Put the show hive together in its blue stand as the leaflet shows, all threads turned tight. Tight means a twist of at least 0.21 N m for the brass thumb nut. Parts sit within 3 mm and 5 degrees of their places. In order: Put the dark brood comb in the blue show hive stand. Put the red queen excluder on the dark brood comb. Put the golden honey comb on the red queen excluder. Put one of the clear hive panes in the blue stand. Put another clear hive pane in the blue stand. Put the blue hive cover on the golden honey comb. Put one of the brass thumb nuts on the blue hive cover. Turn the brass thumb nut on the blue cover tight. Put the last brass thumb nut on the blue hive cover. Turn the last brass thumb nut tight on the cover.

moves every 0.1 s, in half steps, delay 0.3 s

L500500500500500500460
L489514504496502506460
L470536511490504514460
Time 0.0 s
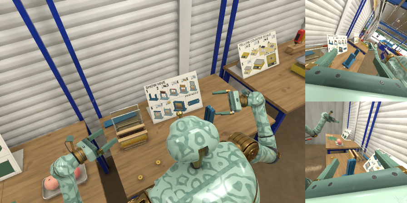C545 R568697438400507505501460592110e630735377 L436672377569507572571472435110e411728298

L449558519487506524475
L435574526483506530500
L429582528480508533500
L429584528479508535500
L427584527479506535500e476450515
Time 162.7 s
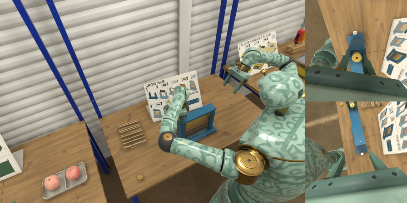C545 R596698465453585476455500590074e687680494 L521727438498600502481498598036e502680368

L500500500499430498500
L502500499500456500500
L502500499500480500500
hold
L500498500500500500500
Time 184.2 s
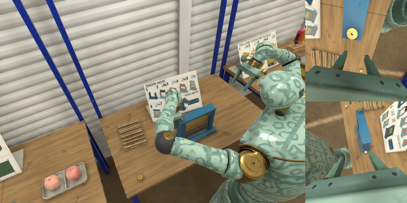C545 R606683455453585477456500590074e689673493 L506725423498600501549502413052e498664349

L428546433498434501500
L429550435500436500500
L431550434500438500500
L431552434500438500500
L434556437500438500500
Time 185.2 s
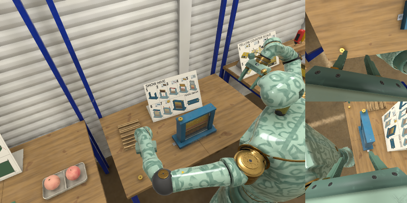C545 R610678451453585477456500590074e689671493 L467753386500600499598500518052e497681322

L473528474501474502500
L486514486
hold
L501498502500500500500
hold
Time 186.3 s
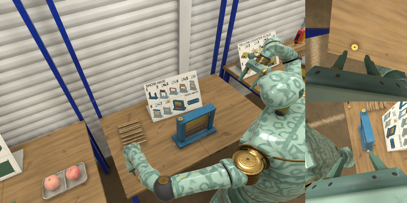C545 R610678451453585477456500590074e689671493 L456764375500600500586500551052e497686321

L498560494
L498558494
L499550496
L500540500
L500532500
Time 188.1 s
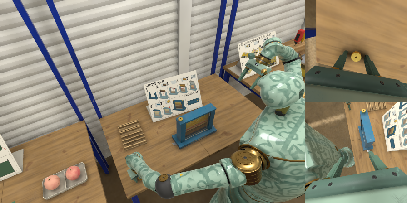C545 R610678451453585477456500590074e689671493 L455785374500600500586501551035e498696327

hold
L500488500
L500468500
L500452500
L500444500
L502448499
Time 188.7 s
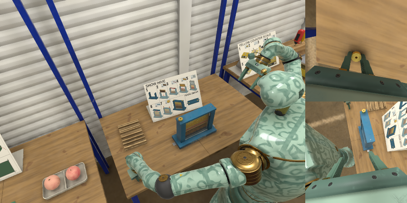C545 R610678451453585477456500590074e689671493 L455784374500600500586500551027e498696326

L499458498
L499474498
L500488500
hold
hold
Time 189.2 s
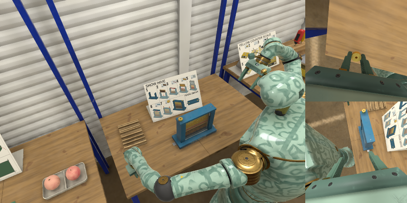C545 R610678451453585477456500590074e689671493 L455770374500600500586500551027e497689322

hold
L521482516505498502500
L544464533510494505500e502478476
L559448544513490506500
L568440552515488505500
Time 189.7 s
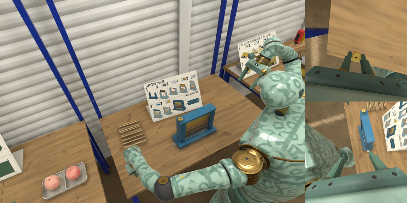C545 R610678451453585477456500590074e689671493 L456769375500600500586500552027e497689322

L572438556515488507500
L572438556515488507500
L574436556515488507500
L574436556517488505500
L572438556517488506500
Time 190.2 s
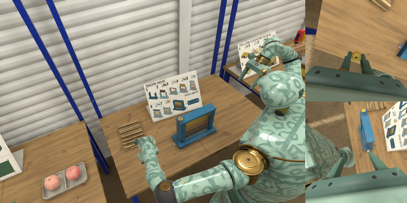C545 R610678451453585477456500590074e689671493 L473755388492599513580499560027e498683315

L572440556515488507500
L575440558515488505500
L577442559512488504500e490478548
L579448558510488503500e491474567
L581452557507488502500
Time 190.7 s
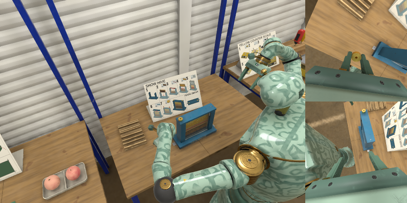C545 R610678451453585477456500590074e689671493 L495736406483595528572493569027e497680319

L583458557504486499500
L584462559501486497500
L586468560498486494500
L589470561495488493500
L590476558493486492500
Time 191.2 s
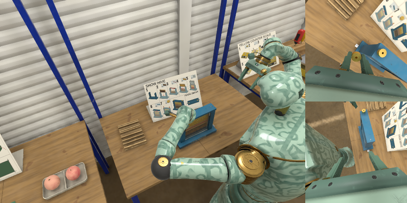C545 R610678451453585477456500590074e689671493 L515725420478593530564490576027e496674336

L592482558492486490500
L592486558490486489500
L592490558489486487500
L594492557488486485500
R499498498 L595492556486488484500
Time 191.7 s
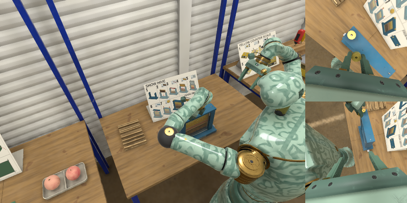C545 R610678451453585477456500590074e689671493 L539718437481596522552491585027e503668367

L594492559486488484500
L592494558486486486500
L581500551489488487500
L567508541491490488500
L541522525495494491500
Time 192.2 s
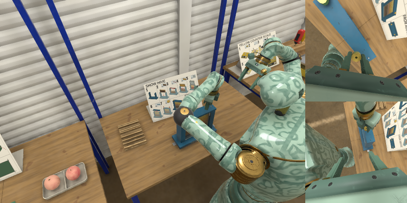C545 R610678451453585477456500590074e689671493 L565716454493600506539497592027e521667392

L517532511
L501524502
L497508499
hold
hold
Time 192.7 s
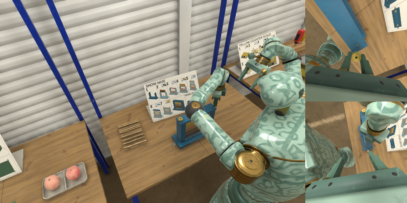C545 R610678451453585477456500590074e689671493 L577721461500600499533501594027e535671403

L498500501
L494502502
L491504503503498501500
L490504502
L490504502501500502500
L491504503
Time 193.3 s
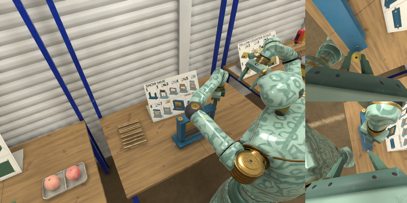C545 R610678451453585477456500590074e689671493 L576722462500600500533500594027e535672403

L492504503501500502500
L492504503503500501500
L494506502
L496508501
L498510501
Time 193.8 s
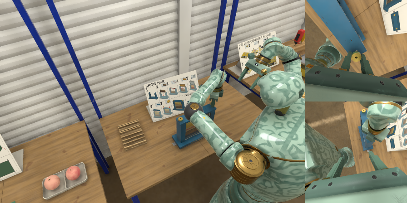C545 R610678451453585477456500590074e689671493 L574724463499600501533500594027e534673403

L499510498
L501510497
L499510498
L500506500
L500498500
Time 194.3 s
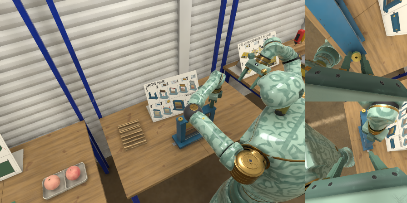C545 R610678451453585477456500590074e689671493 L573726463498600502533499594027e533674403

hold
hold
hold
hold
hold
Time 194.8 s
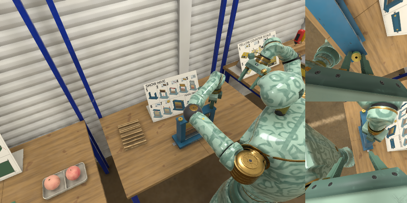C545 R610678451453585477456500590074e689671493 L573727463498600502533499594027e533675403

L500500500500516500500
L500500500500534500500
L500502500501548502500
L500502500501560502500
L502502499498582501500
L503502501498600501500
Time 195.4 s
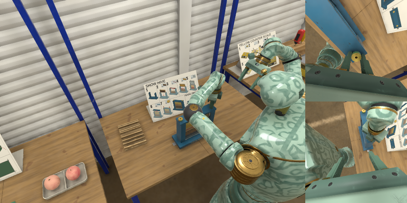C545 R610678451453585477456500590074e689671493 L573727463498600502545499590027e533674402

L503502501500606500500
L503502501500608500500
L503502503501608502500
L505502502501608502500
L505502502500610500500e505492502
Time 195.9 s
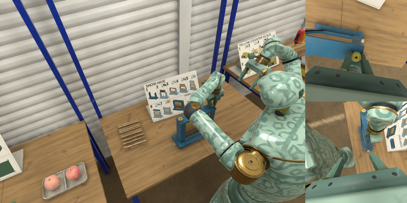C545 R610678451453585477456500590074e689671493 L572727463498600502595501531027e534670402

L507502502498610501500
L507502502500608500500
L509502501500608500500
L509502501500608500500
L508502499500610500500
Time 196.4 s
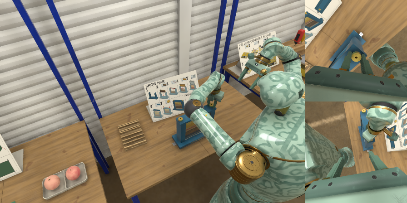C545 R610678451453585477456500590074e689671493 L572727463498600501576503435027e535666402

L508502497500610500500
L506502498498608501500e503500501
L506502498498608501500
L506502498498608501500
L506502498498608501500
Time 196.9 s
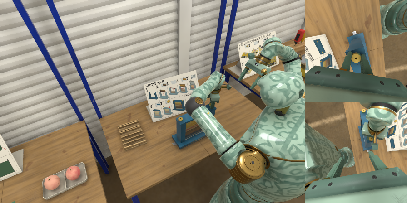C545 R610678451453585477456500590074e689671493 L572727463498600502474502403025e536663402

L506502498498606501500
L506502498498590501500
L506502498498568501500
L506502498498540501500
hold
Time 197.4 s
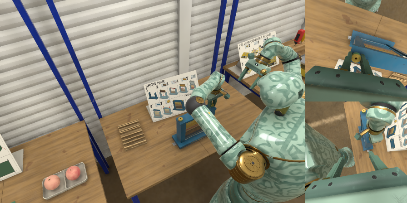C545 R610678451453585477456500590074e689671493 L572727463498600503408499461025e536661402

hold
hold
L502498499500500500500
hold
hold
hold
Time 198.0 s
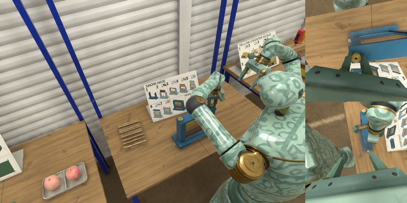C545 R610678451453585477456500590074e689671493 L572727463499600503400499492025e536661402

L500498500
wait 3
L500500500500500500511
hold
hold
L501498497
L501498497500490500500
